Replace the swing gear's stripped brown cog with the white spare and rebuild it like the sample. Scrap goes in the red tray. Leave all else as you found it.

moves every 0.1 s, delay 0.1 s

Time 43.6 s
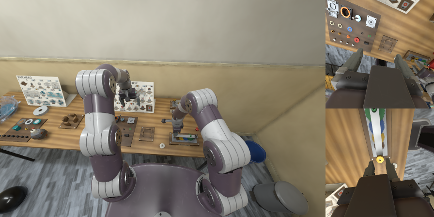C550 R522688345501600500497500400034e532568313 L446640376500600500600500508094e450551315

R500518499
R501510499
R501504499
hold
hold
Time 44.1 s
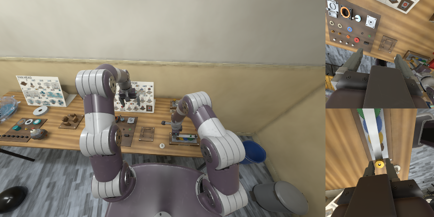C550 R522695345500600500494500400034e530575316 L446640376500600500600500508094e450551315

hold
R501499499500494500466
R501499499500485500500
R501499499500468500500
R501499499500452500500
R501499499500444500500
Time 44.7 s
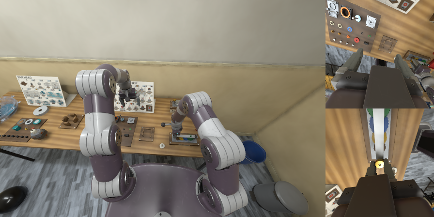C550 R522695345500600500518500402025e530574316 L446640376500600500600500508094e450551315

R501499499500442499500
R501499500500442499500
R501499500500443499500
R501499500500443499500
R500499500500443499500
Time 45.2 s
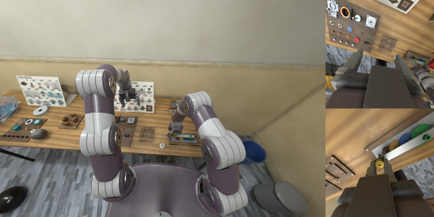C550 R522695345499600500595501468025e530575316 L446640376500600500600500508094e450551315

R500499500501443499500
R500499500501442499500
R499499500501442499500
R499499500501443499500
R499499500501442499500
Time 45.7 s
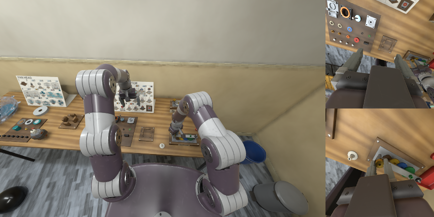C550 R522695345500600499574501567025e530574316 L446640376500600500600500508094e450551315

R498499500501442500500
R498499499501442500500
R498499499501442500500
R498499499501442500500
R498499498501442500500
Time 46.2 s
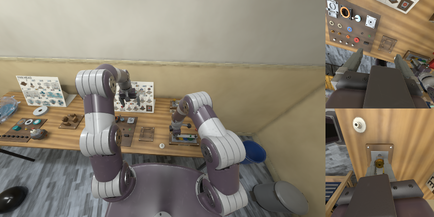C550 R522695345500600499477501597025e530575316 L445640376500600500600500508094e450551314

R498499498501442500500
R498499498501442500500
R498499497500442501500
R499499497500450501510
R499499497500491501508
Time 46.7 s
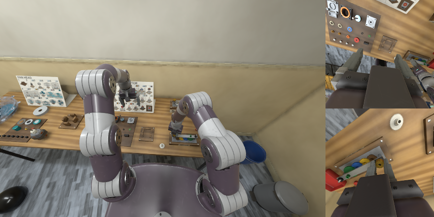C550 R522695345500600500403500526025e530575315 L446640376500600500600500508094e450551314

R499498498500534501500
R500499499500555501500
R501500500500559500500
R501500500499559500500
R500499499500560501500
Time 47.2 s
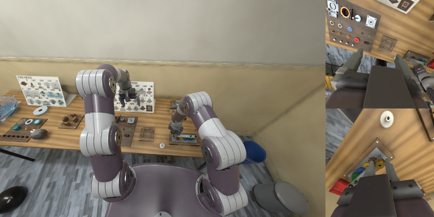C550 R522695345500600500427500568033e530574316 L446640376500600500600500508094e450551315

R500499498500560500500
R501499498500559500500
R501499499500560500500
R501499500500560501500
R500499500500559501500
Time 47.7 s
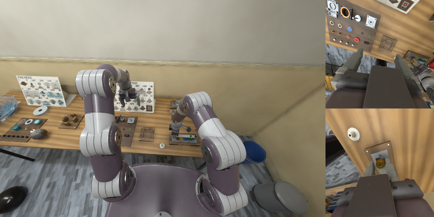C550 R522695345500600500529500596033e530574316 L446640376500600500600500508094e450551315

R500499499500560501500
R500499499500560500500
R501499499499560500500
R501500499500559501500
R501500499500559501500
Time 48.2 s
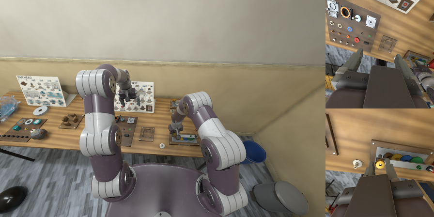C550 R522695345500600500599500517033e530574316 L446640376500600500600500508094e450551315

R500499499500559501500
R500499499500559500500
R500499499500560500500
R501499499500560501500
R501499499500560501500
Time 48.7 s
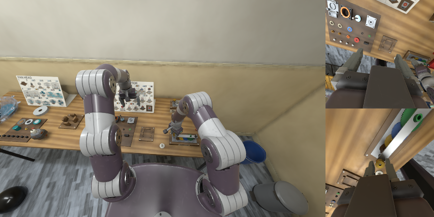C550 R522695345500600500568500427033e530575316 L446640376500600500600500508094e450551315

R501499499500560500500
R500499499500560500500
R500499499500559501500
R500500499500559501500
R501500499500551500467
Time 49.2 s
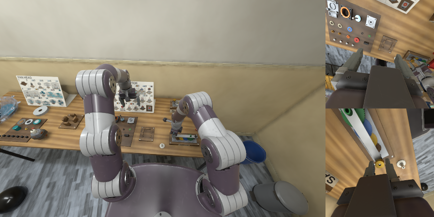C550 R522695345500600500454500411033e531574316 L446640376500600500600500508094e450551315

R501499499500510500500
R500499498500466500500
R500499498500445499500
R500499498501441499500
R500499498501440500500
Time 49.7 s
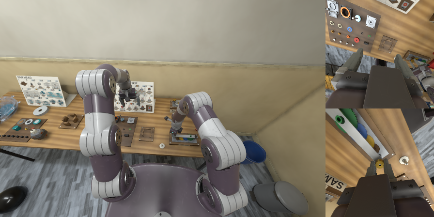C550 R522695345500600500458500409024e530575316 L446640376500600500600500508094e450551314

R500499499500440500500
R500499499500440500500
R500499499500441500500
R500499499501441500500
R500499499501440500500
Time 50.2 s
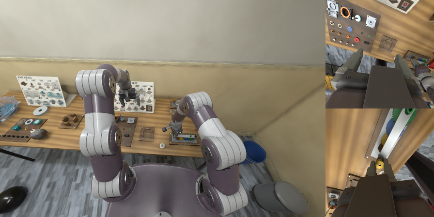C550 R522695345500600500562500422024e530575316 L446640376500600500600500508094e450551315

R500499499501440500500
R500499499501440500500
R500499499501440500500
R500499499500441499500
R500499499500441499500
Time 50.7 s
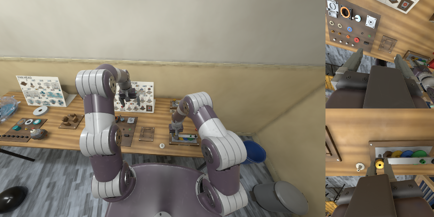C550 R522695345500600500598500521024e531575315 L446640376500600500600500508094e450551315

R499499499501441500500
R499499499501440500500
R499499499501440499500e498499503 Le501501501
R499499499501441499500
R499499499501441500500
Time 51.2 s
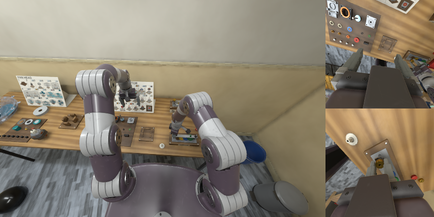C550 R522695345500600500524500597024e530574316 L445640376500600500600500508094e450551314

R499499499501440500500
R499499499501440500500
R499499498501441500500
R499499498501441500500
R499499498500440500500
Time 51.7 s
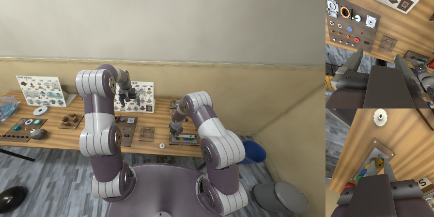C550 R522695345500600500425500566024e530574316 L446640376500600500600500508094e450551314

R499499498500445500500
R499499498500465500500
R500499498500487500500
hold
hold
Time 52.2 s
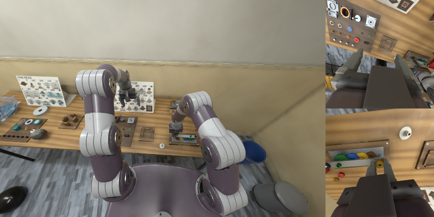C550 R522695345500600500400500496024e530574316 L446640376500600500600500508094e450551314

R500499499500500500500
hold
hold
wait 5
R500499499500504500510
R500499499500525500509
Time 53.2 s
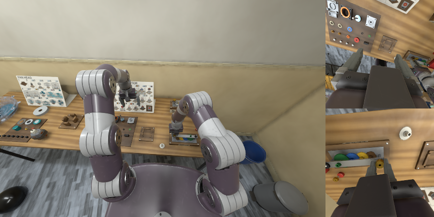C550 R522695345500600500400500495024e530574316 L446640376500600500600500508094e450551315

R500499498500547500500
R500499498500558500500
R501499498500560501500
R501499499500560501500
R501499499499560500500
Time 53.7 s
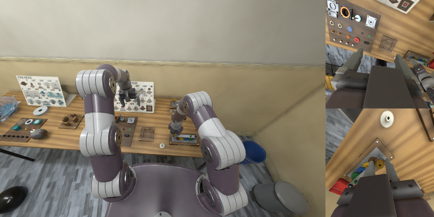C550 R522695345500600500427500568033e530574316 L446640376500600500600500508094e450551315

R500500499499559500500
R500500499500559500500
R500499499500559500500
R501499499500560501500
R501499499500559501500
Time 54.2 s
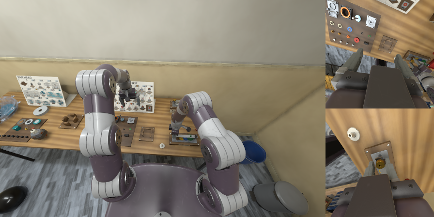C550 R522695345500600500529500596033e530574316 L446640376500600500600500508094e450551315

R501499499500560500500
R500499499500560500500
R500499499500559501500
R500499499500560501500
R501499499500560500500
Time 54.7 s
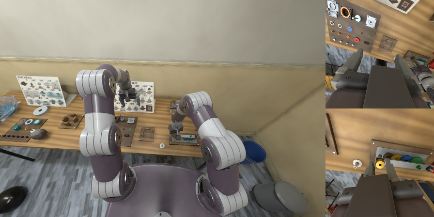C550 R522694345500600500598500518033e530574316 L446640376500600500600500508094e450551315

R501500499500560500500
R500500499500559501500
R500499499500559501500
R501499499500559501500
R501499499500559500500
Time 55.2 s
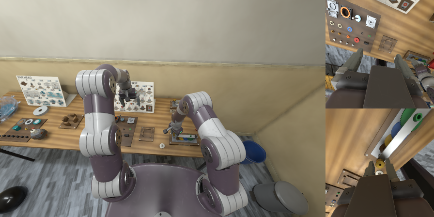C550 R522695345500600500559500419033e530574316 L446640376500600500600500508094e450551315

R500499499500560500500
R500499499500559501500
R501499499500559501500
R501499499500560500500
R500499499500552500467
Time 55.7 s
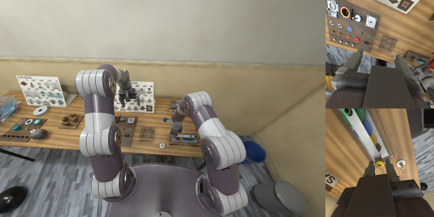C550 R522695345500600500465500406033e531574316 L446640376500600500600500508094e450551315

R500500499500510500500
R500499499500466500500
R500499499500445500500
R500499499500440500500
R500499499500440500500
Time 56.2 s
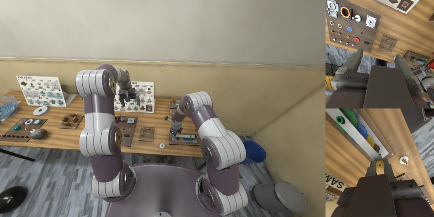C550 R522694345500600500457500409024e530574316 L446640376500600500600500508094e450551315

R500499499501440500500
R500499499501440500500
R500499499501440500500
R500499499501441500500
R500499499501441500500
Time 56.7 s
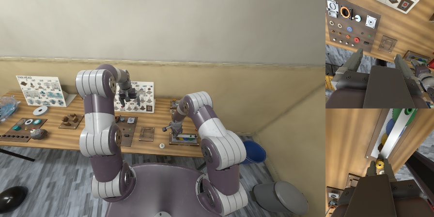C550 R522694345500600499563500422024e531574316 L446640376500600500600500508094e450551315

R500499499501440500500
R500499499501440500500
R500499499501441500500
R500499499501441500500
R499499499500441500500
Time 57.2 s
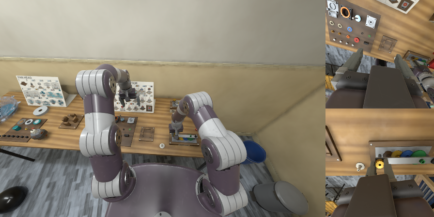C550 R522694345500600500598500521024e530574315 L446640376500600500600500508094e450551315

R499499499500441499500
R499499499501440499500
R499499499501440500500
R499499499501440500500
R499499499501440500500
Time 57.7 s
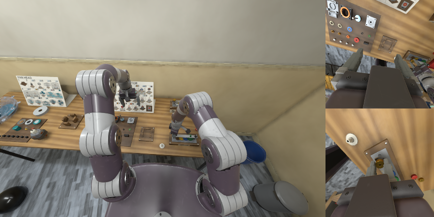C550 R522694345500600500525500597024e530574315 L446640376500600500600500508094e450551314

R499499499501440500500
R499499499501440500500
R499499499501441500500
R499499499501441500500
R499499499501440500500
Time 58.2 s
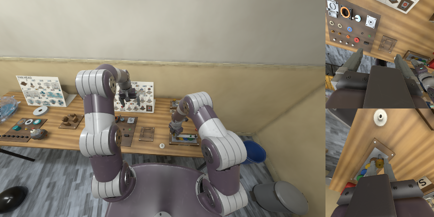C550 R522694345500600499425500566024e530574315 L446640376500600500600500508094e450551314

R499499499501448500510
R499499499500489500508
R500500499500534501500
R501500499500556501500
R501499499500560501500
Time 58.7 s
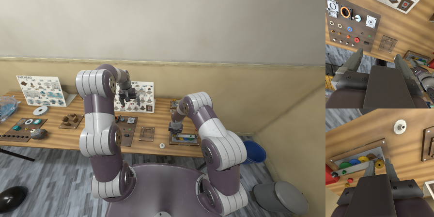C550 R522694345500600500405500530032e531574315 L446640376500600500600500508094e450551315

R501499499500560500500
R501499499500560500500
R500499499500560500500
R500499499500560501500
R500499499500559501500
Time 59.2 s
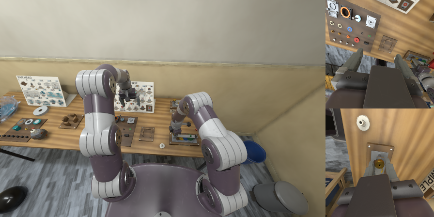C550 R522694345500600500485500599032e531574315 L446640376500600500600500508094e450551315

R501499499500559500500
R501500499499559500500
R500500499500560501500
R500499499500560501500
R501499499500559501500
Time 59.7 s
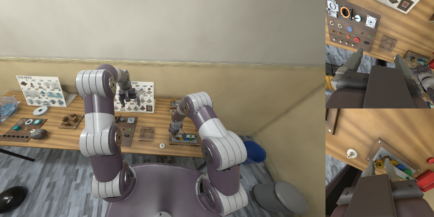C550 R522694345500600500582500557032e531574315 L446640376500600500600500508094e450551315

R501499499500559500500
R500499499500560500500
R500499499500560501500
R501499499500559501500
R501499499500560501500
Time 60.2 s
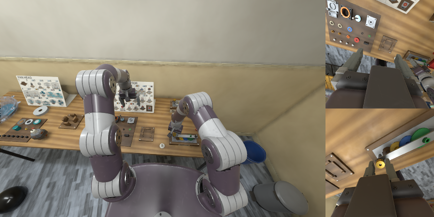C550 R522694345500600500588500453032e531574315 L446640376500600500600500508094e450551315

R500499499500560501500
R500500499500559500500
R500499499500559500500
R501499499500559501500
R501499499500560501500
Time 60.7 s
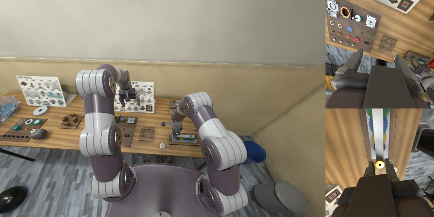C550 R522694345500600500508500400032e530574315 L446640376500600500600500508094e450551315

R501499499500560500500
R500499499500555500500
R500500499500535500500
R500500499500512500500
R501499499
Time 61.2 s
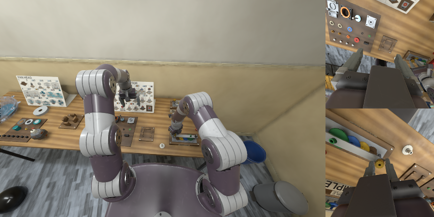C550 R522694345500600500416500445032e531574315 L446640376500600500600500508094e450551315

hold
hold
hold
R500499499500476500467
R500499499500451500500
R500499499500442500500
